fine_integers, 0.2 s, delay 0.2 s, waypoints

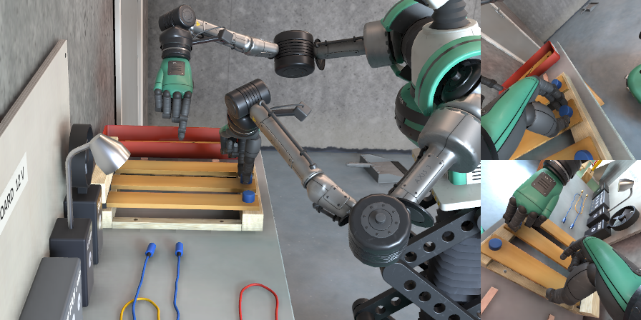R 581 -20 929, 0 -1 -100, -6 100 -1, 40, tips 15 9 124, 15 85 126, 6 43 74, -10 40 66, -22 39 60. L 446 63 866, 1 -2 -100, -5 100 -2, 14, tips 15 -33 124, 23 -63 125, 7 -61 125, -10 -43 56, -22 -42 51. Base. Camera 473 1411 1464, -1 -92 -39, -100 -1 5
58124,-1954,92929,999,-31372,127,4025,1543,867,12449,1470,8467,12565,622,4317,7440,-968,4018,6590,-2152,3905,5978,44587,6297,86626,-843,31275,-340,1438,1478,-3282,12373,2314,-6321,12474,661,-6119,12492,-1044,-4274,5610,-2198,-4155,5099,0,0,0

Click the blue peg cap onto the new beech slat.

58054,-1997,92935,878,-31316,70,4088,1540,805,12449,1473,8487,12565,624,4300,7315,-970,4022,6509,-2135,3905,5982,44570,6302,86703,-839,31282,-342,56,1578,-4282,12073,2214,-5621,12274,561,-5719,12392,-1020,-4260,5593,-2157,-4148,5116,-24,2,0
